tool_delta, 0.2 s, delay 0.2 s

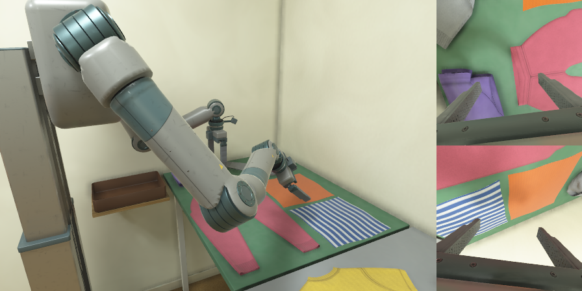R 289 503 994, 58 66 48, -17 -48 86, 128. L -20 524 1259, 0 100 0, 39 0 -92, 128. Base. Camera 1414, -1 33 94, 100 3 0

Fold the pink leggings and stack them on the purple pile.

R500413482543519561500 L500500500500500500500 B500500500
